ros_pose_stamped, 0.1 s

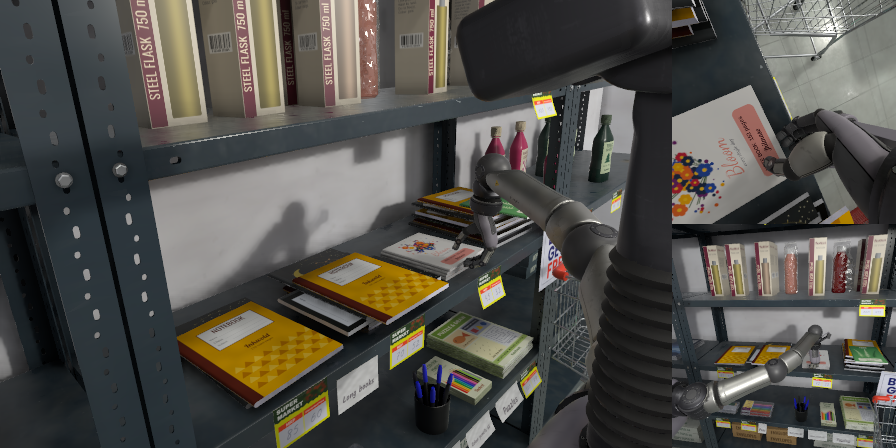R 502 -548 47, 68 19 -71, -68 -19 -71, 27, tips 13 20 104, 17 59 105, 3 59 105, -10 60 102. Base. Camera 6 323 459, 68 -66 -32, -71 -70 -5
pose: {position: {x: 0.5019, y: -0.5481, z: 0.0470}, orientation: {x: -0.736, y: 0.559, z: -0.231, w: 0.305}}
gripper: {position: 0.0266}
thumb: {thumb_x: 0.0128, thumb_y: 0.0201, thumb_z: 0.1041}
index: {index_x: 0.0172, index_y: 0.0594, index_z: 0.1048}
middle: {middle_x: 0.0033, middle_y: 0.0591, middle_z: 0.1049}
ring: {ring_x: -0.0100, ring_y: 0.0597, ring_z: 0.1018}
base: {forward: 0.0000, left: 0.0000, turn_left: 0.000}

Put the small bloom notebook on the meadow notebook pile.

pose: {position: {x: 0.5097, y: -0.5480, z: 0.0469}, orientation: {x: -0.736, y: 0.559, z: -0.231, w: 0.306}}
gripper: {position: 0.0267}
thumb: {thumb_x: 0.0129, thumb_y: 0.0199, thumb_z: 0.1041}
index: {index_x: 0.0182, index_y: 0.0584, index_z: 0.1048}
middle: {middle_x: 0.0035, middle_y: 0.0596, middle_z: 0.1050}
ring: {ring_x: -0.0102, ring_y: 0.0588, ring_z: 0.1018}
base: {forward: 0.0000, left: -0.0002, turn_left: 0.000}
